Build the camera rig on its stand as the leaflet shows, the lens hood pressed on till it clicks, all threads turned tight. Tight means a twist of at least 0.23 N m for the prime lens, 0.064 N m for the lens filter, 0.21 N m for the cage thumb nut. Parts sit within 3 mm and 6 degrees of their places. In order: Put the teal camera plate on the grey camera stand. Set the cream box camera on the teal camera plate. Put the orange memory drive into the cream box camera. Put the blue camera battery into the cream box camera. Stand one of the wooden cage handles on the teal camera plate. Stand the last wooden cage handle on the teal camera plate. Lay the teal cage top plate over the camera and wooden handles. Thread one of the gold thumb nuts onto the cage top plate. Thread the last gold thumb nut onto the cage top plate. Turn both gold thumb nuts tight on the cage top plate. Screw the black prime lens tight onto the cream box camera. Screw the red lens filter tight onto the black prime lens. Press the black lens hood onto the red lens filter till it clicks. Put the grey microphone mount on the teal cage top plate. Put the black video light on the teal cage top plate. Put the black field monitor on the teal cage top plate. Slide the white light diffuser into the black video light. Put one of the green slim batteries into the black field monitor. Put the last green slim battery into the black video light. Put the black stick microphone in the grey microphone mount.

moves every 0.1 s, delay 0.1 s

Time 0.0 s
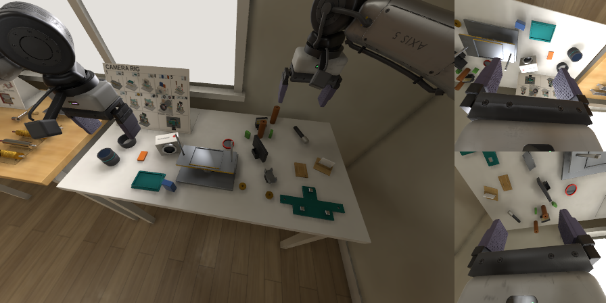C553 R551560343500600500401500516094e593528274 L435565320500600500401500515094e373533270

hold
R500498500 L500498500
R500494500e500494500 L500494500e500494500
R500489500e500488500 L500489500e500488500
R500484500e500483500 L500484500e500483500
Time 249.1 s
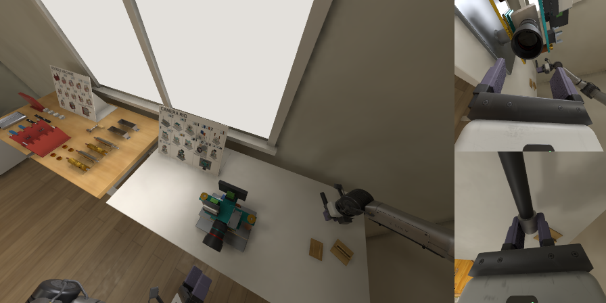C553 R613676298500600497600500494025e640581239 L482659251548504588545413479082e383643233

R447473483500506500500e501488501
R446475482500506500500e498491506
R445476482500506501500
R445476483500506501500
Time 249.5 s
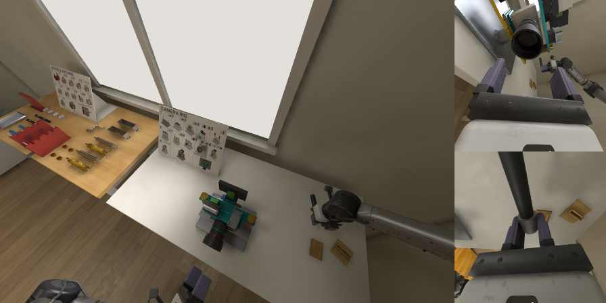C553 R592666291500600497599499486025e640578240 L482659251548504588545413479082e383643233

R445476483500506500500
R445476482500506500500e485496525
R445476482501506500500e483495528
R446476483501506500500e479497531
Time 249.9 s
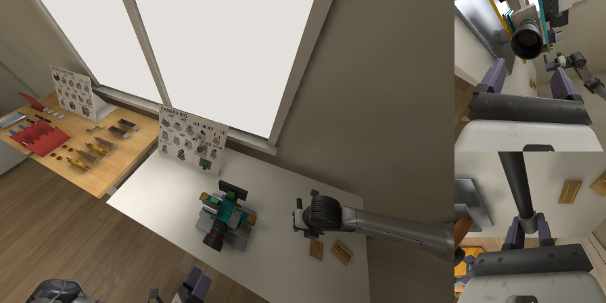C553 R568655283500600498597499477025e636576248 L482659251548504588545413479082e383643233

R446476483500506501500e474497534
R445476483500506501500e467495538
R445476485500506500500
R445476488500506500500
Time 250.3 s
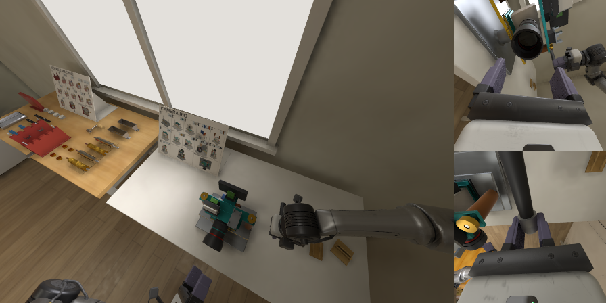C553 R545645275500600499595500468025e624574263 L482659251548504588545413479082e383643233

R444476492500506500500
R443476495500505500500e446491537
R445479501501504501500e445489531
R449482505501504501500
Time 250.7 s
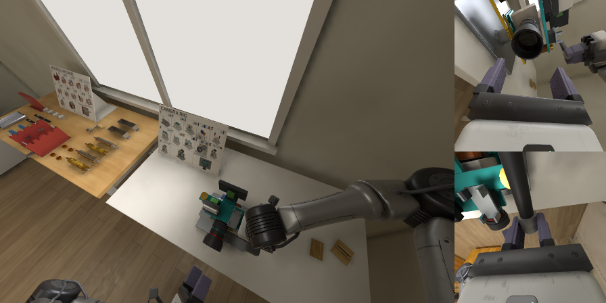C553 R520633272500600500592500460025e602571280 L482659251548504588546413479082e383642233

R459491506
R471502504
R485510503500500500500
R495515502
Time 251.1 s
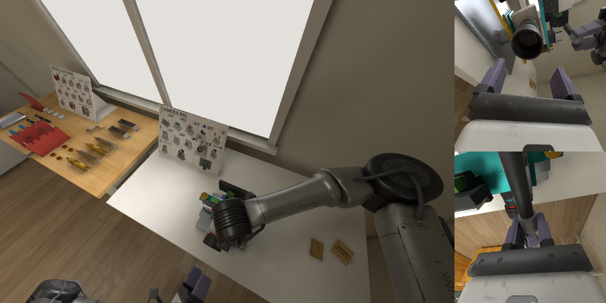C553 R504631274500600500591500458025e584571288 L482659251548504588545413479082e383643233

R499511500
hold
hold
hold
R501503500
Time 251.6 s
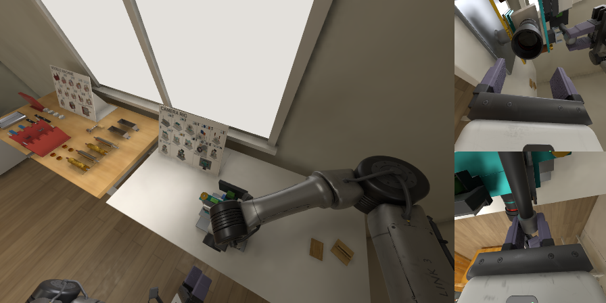C553 R503635275500600500591500458025e582574288 L482659251548504588545413479082e383643233

R501506500
R500509500
R500509500
R500509500
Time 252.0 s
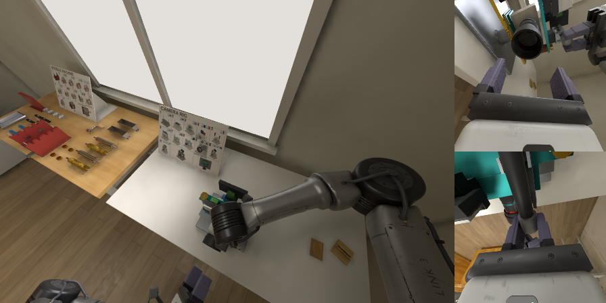C553 R503638274500600500591500458025e582575288 L482659251548504588545413479082e383643233

R500508500
R500505500
R500502500
hold
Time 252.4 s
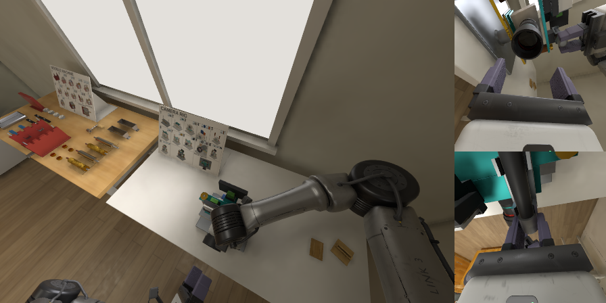C553 R503641275500600500591500458025e582577288 L482659251548504588545413479082e383643233

hold
R500501500499500500510
hold
hold
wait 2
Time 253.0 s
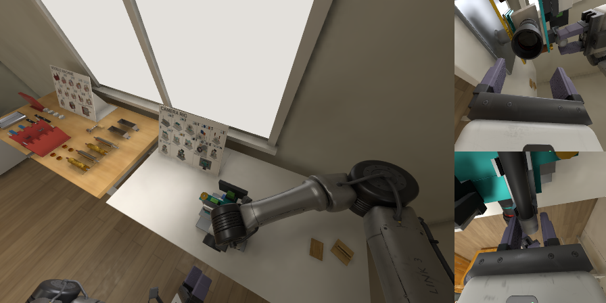C553 R503641275500600500591500458035e582578288 L482659251548504588545413479082e383643233

hold
R500493500
R500480499
R504471501e506476500
R511467506e513475496
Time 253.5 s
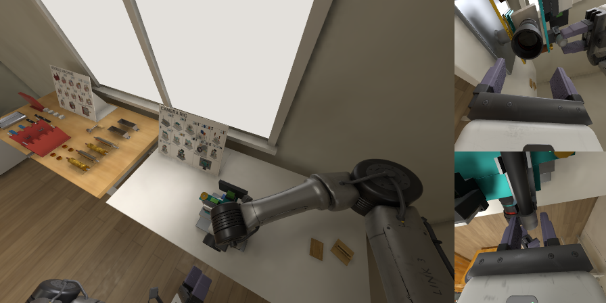C553 R504635274500600500591500458035e583572288 L482659251548504588545413479082e383643233

R521464510500500500540e525475491
R531460514500500500540
R532464514500500500540
R526473511500500500540
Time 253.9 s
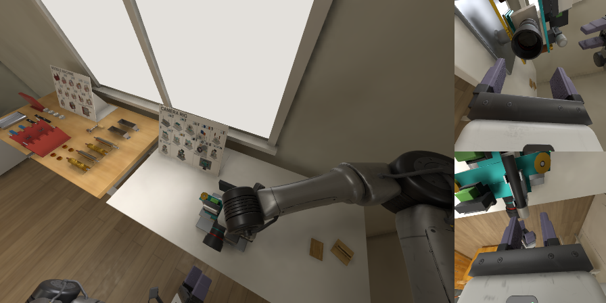C553 R512621278500600500591500458035e593564284 L482659251548504588545413479082e383643233

R516484507500500500540
R506493504500500500540
R501499501500500499540
hold
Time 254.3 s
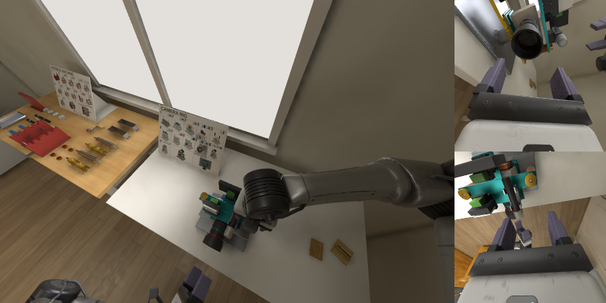C553 R520613282499600500591501457063e601559280 L482659251548504588545413479082e383643233

R500500500500500500500
hold
hold
hold
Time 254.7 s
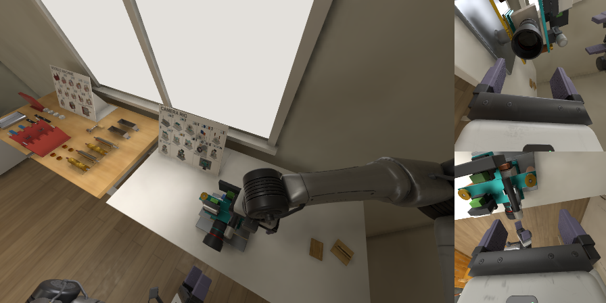C553 R520613282500600500591500458094e601559280 L482659251548504588545413479082e383643233

hold
hold
hold
hold
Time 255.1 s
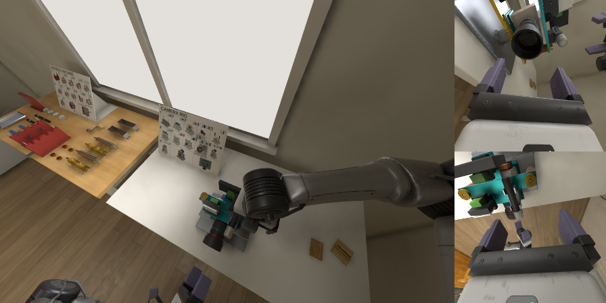C553 R520613282500600500591500458094e601559280 L482659251548504588545413479082e383643233

hold
hold
hold
hold
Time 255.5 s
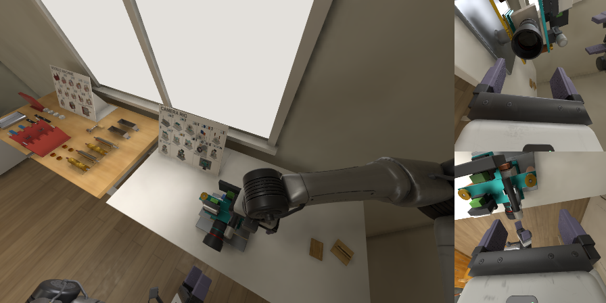C553 R520613282500600500591500458094e601559280 L482659251548504588545413479082e383643233

done
